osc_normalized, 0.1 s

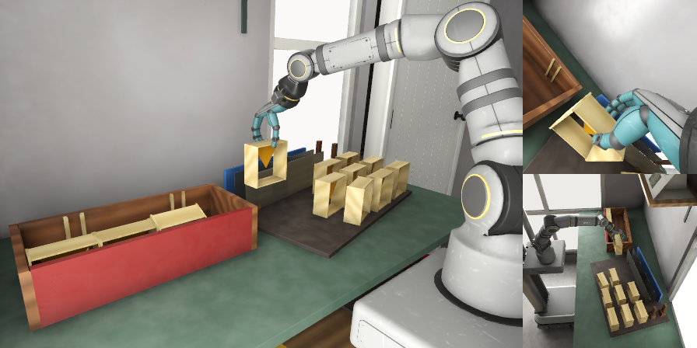R 594 14 244, 1 -3 -100, 100 9 1, 38, tips 13 14 104, 19 65 105, 6 64 105. Base. Camera -76 569 428, 74 -60 -30, -62 -78 2

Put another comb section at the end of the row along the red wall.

[-0.025, 0.143, -0.001, -0.005, 0.003, -0.022, 0.42, 0.000, 0.000, 0.000, 0.000, 0.000, 0.000, 0.000, 0.000, 0.000, 0.000, 0.000, 0.000]
